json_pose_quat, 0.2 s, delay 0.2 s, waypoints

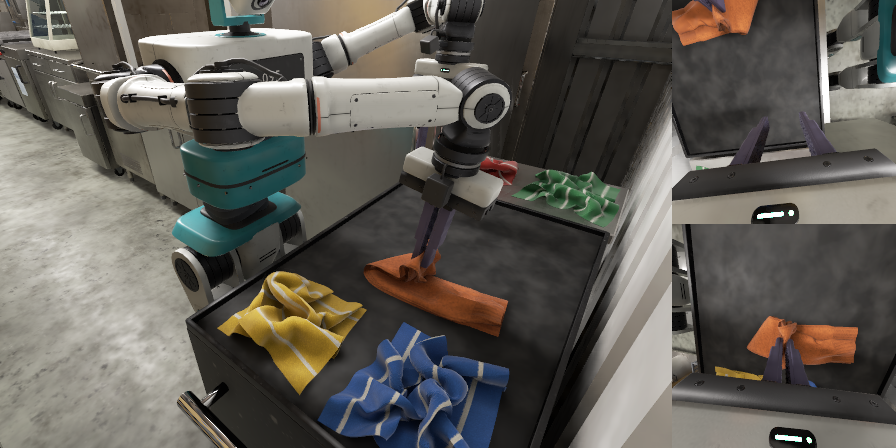R 545 -65 1018, -14 0 -99, 99 -3 -14, 7. L 435 185 1107, 0 -9 -100, -100 0 0, 57. Base. Camera 732 -537 1382, -52 67 -53, 79 62 0
{"right": {"position": [0.545, -0.065, 1.018], "rotation": [0.051, -0.716, -0.694, 0.051], "gripper": 0.007}, "left": {"position": [0.435, 0.185, 1.107], "rotation": [0.031, 0.706, -0.707, 0.030], "gripper": 0.057}, "base": [0.000, 0.000, 0.000]}

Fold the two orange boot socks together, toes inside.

{"right": {"position": [0.560, -0.071, 1.000], "rotation": [0.053, -0.673, -0.735, 0.064], "gripper": 0.005}}
